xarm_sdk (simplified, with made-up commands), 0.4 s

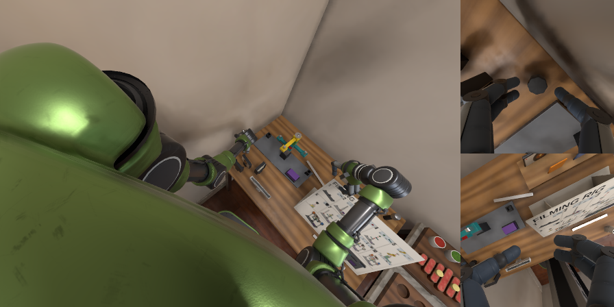R 524 -219 320, 5 -6 -100, -58 -81 2, 46, tips 0 -32 129, 12 31 131, -12 31 131. L 576 257 45, 0 0 -100, 91 41 0, 56, tips 0 37 145, 12 -36 146, -12 -36 146. Base. Camera 84 36 1029, 35 25 -90, 58 -81 0
right.set_servo_cartesian([524.2, -218.8, 320.3, 178.9, -4.5, -35.4])
right.set_gripper_position(311)
right.move_thumb(0.0, -32.4, 129.4)
right.move_index(11.5, 31.2, 130.6)
right.move_middle(-11.5, 30.6, 130.6)
left.set_servo_cartesian([576.3, 256.9, 44.7, -179.8, 0.0, 114.3])
left.set_gripper_position(374)
left.move_thumb(0.0, 36.8, 145.5)
left.move_index(11.5, -35.6, 146.4)
left.move_middle(-11.5, -36.1, 146.1)
base.move(0.0, 0.0, 0.0)

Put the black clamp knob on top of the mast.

right.set_servo_cartesian([523.9, -219.0, 320.0, 178.9, -4.5, -35.4])
right.set_gripper_position(310)
right.move_thumb(0.0, -33.1, 129.2)
right.move_index(11.5, 31.3, 130.4)
right.move_middle(-11.5, 30.1, 130.3)
left.set_servo_cartesian([576.8, 258.7, 26.7, -179.9, 0.0, 114.3])
left.set_gripper_position(278)
left.move_thumb(0.0, 28.6, 145.5)
left.move_index(11.5, -27.7, 146.4)
left.move_middle(-11.5, -29.2, 146.1)
base.move(0.0, -0.1, 0.0)
